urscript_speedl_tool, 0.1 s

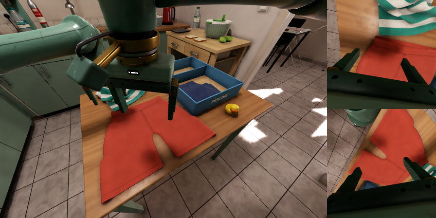R -40 185 175, 0 100 0, -98 0 19, 104. L -215 283 343, 0 100 0, 88 0 47, 103. Base. Head 3 46. Camera 399, 0 72 70, 100 0 0

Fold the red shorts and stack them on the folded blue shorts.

speedl(in_tool([0.046, 0.032, 0.041, 0.01, 0.00, 0.66]), a=5) # right
rq_move(21) # right
speedl(in_tool([0.001, -0.002, 0.015, 0.03, -0.03, 0.01]), a=5) # left
rq_move(23) # left
set_base([0.000, 0.000, 0.00])
set_head([0.00, 0.00])
